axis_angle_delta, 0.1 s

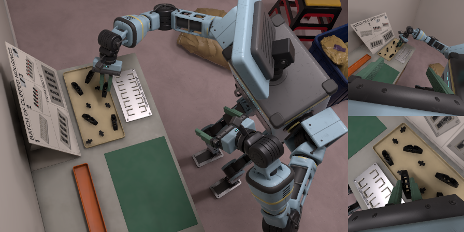R 568 -371 77, 32 42 -85, 80 -60 0, 20. L 413 78 458, 15 -83 -54, -98 -19 2, 110. Base. Camera 891 389 1515, -32 -32 -89, -86 49 13

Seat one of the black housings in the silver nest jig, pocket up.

right position: -2.1 -0.7 0.0; rotation: 0.02 0.03 -1.00 13.0; gripper: 1.1
left position: 0.1 0.0 0.0
base: 0.0 0.0 0.0
